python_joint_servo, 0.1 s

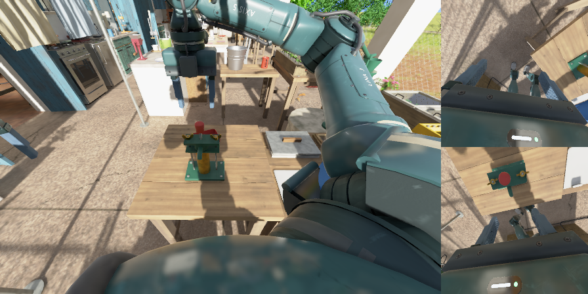R joints 115 45 -90 99 -69 105 92, 433 -207 387, -1 0 -100, -59 -81 1, 70. L joints 109 37 -99 76 104 -97 38, 541 232 329, 0 0 -100, 0 -100 0, 110. Torso joints 418. Base. Head -35 43. Camera 97 -48 570, 59 -42 -69, -58 -82 0
right.servo_j([2.007, 0.793, -1.563, 1.724, -1.200, 1.841, 1.610])
right.gripper.move(0.070)
left.servo_j([1.911, 0.648, -1.722, 1.319, 1.819, -1.693, 0.666])
left.gripper.move(0.110)
torso.move(0.418)
base.move(0.000, 0.000, 0.000)
head.move(-0.615, 0.757)

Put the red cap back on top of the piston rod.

finish()
